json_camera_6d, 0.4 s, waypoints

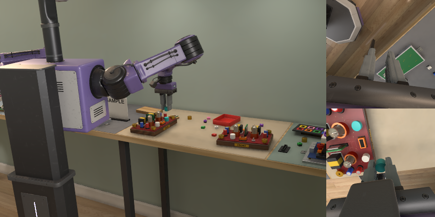R 17 -6 1722, 6 96 29, 88 9 -47, 21. L -542 -63 1825, 6 96 27, -3 -27 96, 23. Base. Camera 600, -5 -96 -28
{"right": {"position": [0.017, -0.006, 1.722], "rotation": [0.478, -0.278, 0.833, 0.876, 0.090, -0.473], "gripper": 0.021}, "left": {"position": [-0.542, -0.063, 1.825], "rotation": [-0.998, 0.063, -0.009, -0.025, -0.268, 0.963], "gripper": 0.023}, "base": [0.000, 0.000, 0.000]}

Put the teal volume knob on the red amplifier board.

{"right": {"position": [0.164, 0.014, 1.626], "rotation": [0.445, -0.276, 0.852, 0.893, 0.072, -0.444], "gripper": 0.000}, "left": {"position": [-0.542, -0.063, 1.825], "rotation": [-0.998, 0.062, -0.009, -0.025, -0.269, 0.963], "gripper": 0.023}, "base": [0.000, 0.000, 0.000]}
